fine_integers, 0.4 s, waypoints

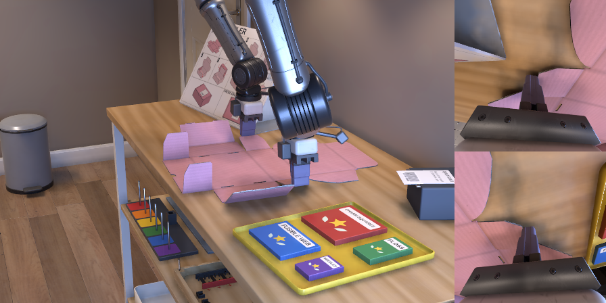R 295 2 31, -1 -13 -99, -7 -99 13, 0. L 321 381 31, 1 12 -99, -7 -99 -12, 0. Base. Camera -397 -1339 645, 34 88 -34, 93 -36 -1
29456,206,3057,30130,-1140,-72,0,32102,38098,3106,-30164,1083,-97,0,0,0,0

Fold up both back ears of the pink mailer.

29590,2039,5871,29510,-1009,-43,0,32006,36294,5835,-29524,1056,-87,49,-5,-20,0
